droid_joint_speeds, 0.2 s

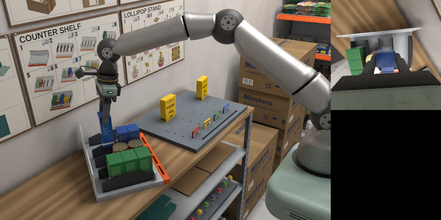R joints -5 51 34 62 -23 63 -23, 670 287 200, 11 17 -98, 85 -53 0, 50. Torso joints 579. Base. Camera -77 885 688, 56 -69 -45, -79 -61 -3

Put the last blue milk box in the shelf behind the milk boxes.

[0.04, 0.03, -0.01, 0.15, -0.02, -0.17, -0.04, 0.61, 0.000, 0.000, 0.000, 0.00]
